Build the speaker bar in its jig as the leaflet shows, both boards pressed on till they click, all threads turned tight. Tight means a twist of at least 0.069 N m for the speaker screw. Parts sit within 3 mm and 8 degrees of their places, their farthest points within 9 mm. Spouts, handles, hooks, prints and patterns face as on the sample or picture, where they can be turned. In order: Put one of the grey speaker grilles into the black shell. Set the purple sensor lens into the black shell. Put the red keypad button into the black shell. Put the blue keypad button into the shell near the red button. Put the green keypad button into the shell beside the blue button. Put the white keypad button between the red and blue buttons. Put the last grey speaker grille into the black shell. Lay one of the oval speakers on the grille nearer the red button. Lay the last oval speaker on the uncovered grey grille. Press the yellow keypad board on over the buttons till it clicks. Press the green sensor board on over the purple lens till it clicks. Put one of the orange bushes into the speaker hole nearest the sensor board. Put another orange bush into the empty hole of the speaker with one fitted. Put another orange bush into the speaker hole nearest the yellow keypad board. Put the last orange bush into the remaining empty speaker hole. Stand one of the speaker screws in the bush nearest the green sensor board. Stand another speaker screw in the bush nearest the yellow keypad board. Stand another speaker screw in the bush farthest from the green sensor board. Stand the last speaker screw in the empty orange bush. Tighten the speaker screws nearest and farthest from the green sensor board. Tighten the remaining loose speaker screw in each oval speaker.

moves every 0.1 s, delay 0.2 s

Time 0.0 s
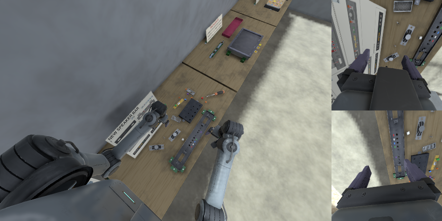C567 R577688281500600500420500560094e544648198 L493704314500600500580500440094e434653246 E537566

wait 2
L498501502503500499500
L495501504506500497500
L491501506510501495500
L490498508514501492500
L488493509517501491500
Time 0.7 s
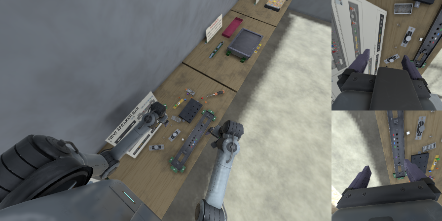C567 R577688281500600500420500560094e544648198 L492705315502600504580501440094e431653244 E537566

L487487509520502489500
L488479509522504488500e462489471
L490471505523505487500e458485473
L493462502523506486500e459482473
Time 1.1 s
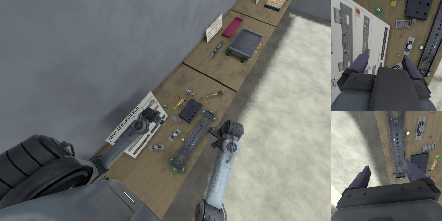C567 R577688281500600500420500560094e544648198 L487702319516594529579505439094e420651234 E537566

L496456497522507486500e463479473
L499453493520507486500e466478475
L501453491518507487500e470478479
L502456489516507488500e474479482
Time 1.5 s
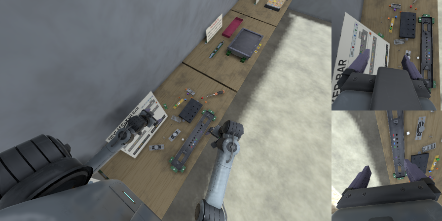C567 R577688281500600500420500560094e544648198 L483686320537575556575511435094e402644222 E537566

L503461489513506490500e479481486
L502470491509504492500
L502482494505503495500
L501493497
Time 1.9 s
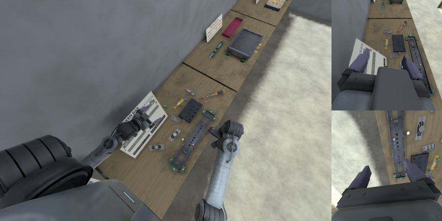C567 R577688281500600500420500560094e544648198 L484668315553554565571514431094e391635214 E537566

L500498499501500499500
L500500500
hold
hold
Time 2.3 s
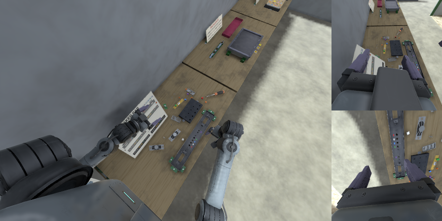C567 R577688281500600500420500560094e544648198 L484661313558546567569515430094e388632212 E537566

R501501500
R505505499500500498500
R512510497501501496500
R519516494501501494500
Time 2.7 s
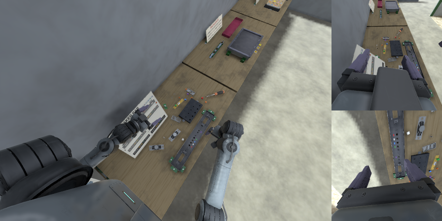C567 R577689281500600500420500560094e544648198 L484662313558546567570515430094e388632212 E537566

R526522491502501493500
R532527488503501491500
R538531484503500489500
R543534479503500488500
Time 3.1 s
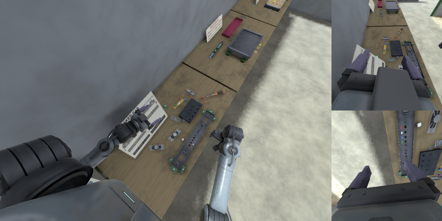C567 R587697278510599502421506561094e548649193 L484662313558546567570515430094e388632212 E537566

R547536474504499488500e526499468
R550537469505498489500e529496464
R552536463506497490500e529492462
R552535456506496491500e529489460
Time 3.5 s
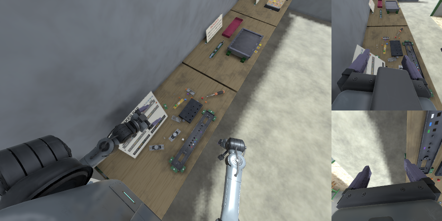C567 R606712268528596507423517561094e558649182 L484662313558546567570515430094e388632212 E537566

R552532450506496492500e530485459
R551528444506495494500e530482459
R549523438505495497500e530478460
R546517433505495499500e529474461
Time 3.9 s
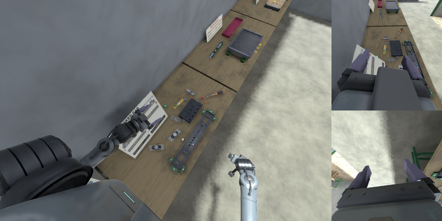C567 R629727248539590517422522559094e571644165 L484662313558546567570514430094e388632212 E537566

R543510430504496501500e527470463
R539504427504497503500e525468467
R533499426502497505500e522467470
R521498422498498509500e521466474
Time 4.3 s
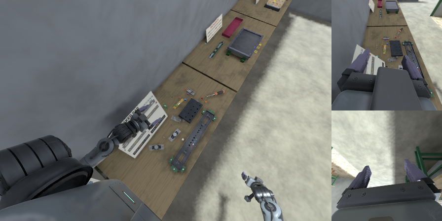C567 R649733218538589525418519555094e584633148 L484662313558546567570514430094e388632212 E537566

R507499415494500513500e519466478
R499496412491503516500e516468483
R495492413489506516500e514470486
R495486421489507514500e512473489
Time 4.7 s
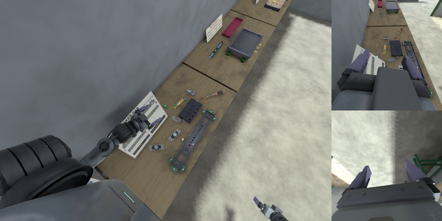C567 R656733182524595522416509553094e593618136 L484661313558546567570514430094e388632212 E537566

R495483432491508512500e509476492
R495482445492508509500e507480493
R496485458494506507500e505485495
R497489471496505505500
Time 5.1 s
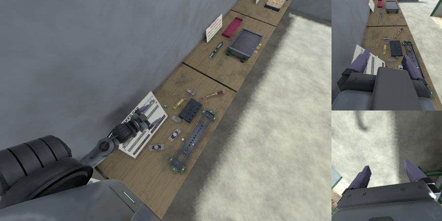C567 R655726149506600506421501562094e598606131 L484662313558546567570514430094e388632212 E537566

R499493485497503503500
hold
hold
hold
